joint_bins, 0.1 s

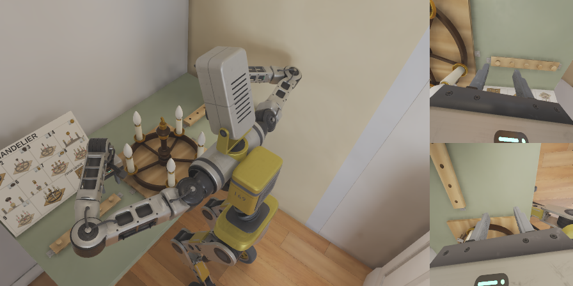R joints 140 83 -126 137 -76 95 134, 281 -300 181, 0 0 -100, -99 -16 0, 52. L joints 112 74 -101 123 -80 95 -139, 349 301 179, 0 0 -100, 13 99 0, 52. Torso joints 332. Base. Camera -284 627 1147, 36 -57 -74, -79 -61 8

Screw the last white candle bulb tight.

done
